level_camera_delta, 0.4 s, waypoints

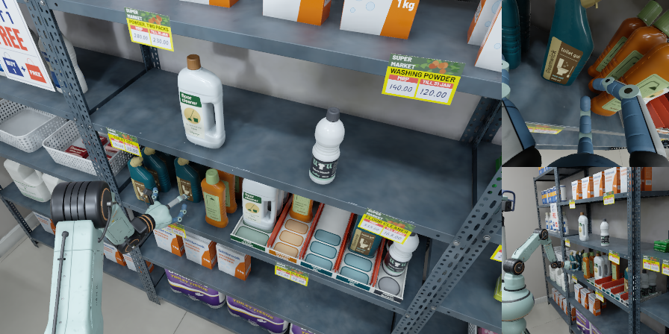R -247 965 840, 54 26 80, 83 0 -56, 86, tips 0 -111 128, 18 11 147, -18 10 147. Base. Camera 1071, 0 69 72, 100 0 0

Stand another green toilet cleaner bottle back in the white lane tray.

R504500509500500500502t500497498i500500500m500500500
